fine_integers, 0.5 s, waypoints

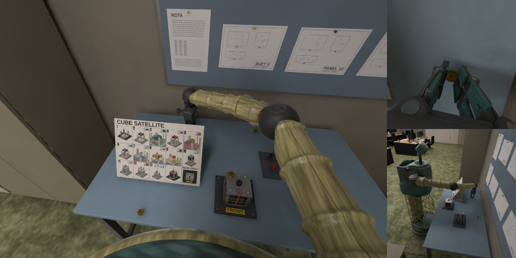R 847 268 52, 1 0 -100, 99 -11 1, 20. Base. Camera 129 26 748, 70 22 -68, 30 -95 0
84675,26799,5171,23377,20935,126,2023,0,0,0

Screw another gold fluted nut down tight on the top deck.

80232,12890,9162,16322,26888,117,1154,0,2,5
